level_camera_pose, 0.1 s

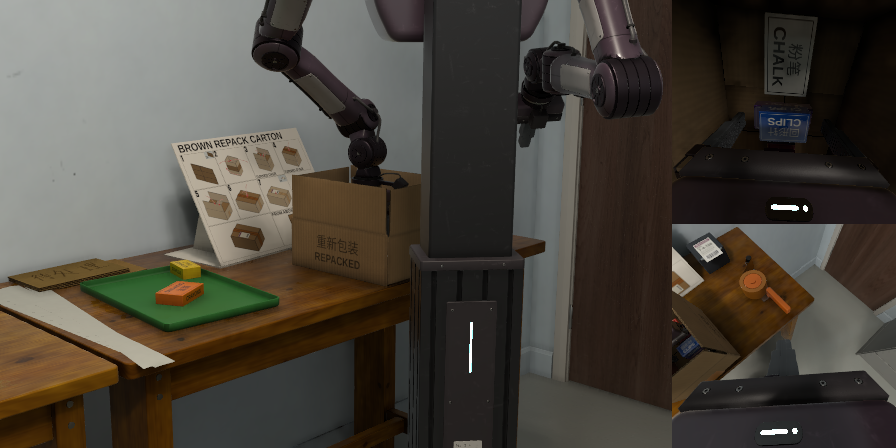R 400 236 1945, -4 79 62, 99 -6 13, 0. L 68 471 1968, 0 100 0, -67 0 -74, 110. Base. Camera 520, 0 21 98, 100 0 0
R600559736496579562599494513000 L517618742500600500433500426110 B500500500

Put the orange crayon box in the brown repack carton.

L517614742500600500433500426110
